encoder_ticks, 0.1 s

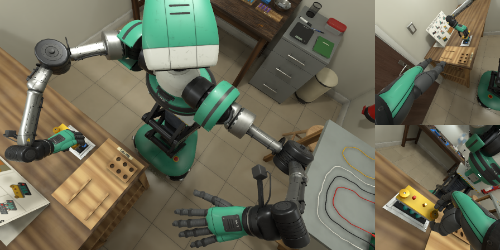R joints 109 25 -117 66 -50 107 32, 484 -178 960, 0 1 -100, -100 -7 0, 34, tips 15 22 124, 21 71 125, 4 71 125, -13 71 121, -28 73 109. L joints 51 96 -6 101 124 -99 -12, 342 387 1222, -17 -9 -98, -79 61 8, 49, tips 69 -87 87, 34 -146 93, 6 -157 98, -23 -147 95, -49 -123 82. Torso joints 260. Base. Camera 439 268 1798, -39 -15 -91, -62 77 14
3288,2335,716,2805,1474,3268,2413,34,15,22,124,21,71,125,4,71,125,-13,71,121,-28,73,109,2631,3136,1974,3202,3463,923,1910,49,69,-87,87,34,-146,93,6,-157,98,-23,-147,95,-49,-123,82,260,0,0,2048

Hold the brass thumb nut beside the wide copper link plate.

3333,2350,711,2836,1500,3287,2430,34,14,22,124,21,71,125,4,71,126,-13,71,121,-28,73,109,2634,3138,1973,3203,3464,924,1910,49,69,-88,87,34,-146,93,5,-157,98,-23,-148,93,-48,-124,83,260,0,0,2048
